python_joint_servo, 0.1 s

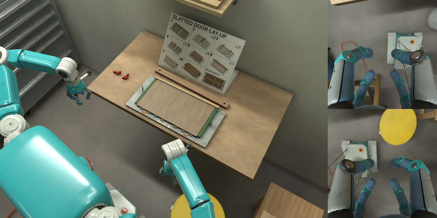R joints 85 83 -63 128 -74 92 20, 363 -291 934, 0 -1 -100, -71 -71 1, 42, tips 0 -28 123, 28 0 123, 0 28 123, -27 0 123. L joints 94 85 -74 129 -73 87 19, 362 292 936, 1 0 -100, 71 -71 1, 45, tips 0 29 123, 30 0 124, 0 -29 123, -29 0 123. Torso joints 332. Base. Camera 64 -539 2005, 40 38 -84, 66 -75 -3
right.servo_j([1.486, 1.446, -1.106, 2.230, -1.292, 1.601, 0.348])
right.gripper.move(0.042)
right.move_thumb(0.000, -0.028, 0.123)
right.move_index(0.028, 0.000, 0.123)
right.move_middle(0.000, 0.028, 0.123)
right.move_ring(-0.027, 0.000, 0.123)
left.servo_j([1.639, 1.489, -1.289, 2.246, -1.272, 1.515, 0.327])
left.gripper.move(0.045)
left.move_thumb(0.000, 0.029, 0.123)
left.move_index(0.030, 0.000, 0.124)
left.move_middle(0.000, -0.029, 0.123)
left.move_ring(-0.029, 0.000, 0.123)
torso.move(0.332)
base.move(0.000, 0.000, 0.000)

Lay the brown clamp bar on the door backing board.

right.servo_j([1.485, 1.442, -1.108, 2.221, -1.294, 1.602, 0.343])
left.servo_j([1.637, 1.483, -1.291, 2.237, -1.274, 1.515, 0.323])
left.move_thumb(0.000, 0.030, 0.123)
left.move_index(0.031, 0.000, 0.123)
left.move_middle(0.000, -0.028, 0.123)
base.move(0.004, 0.000, 0.000)
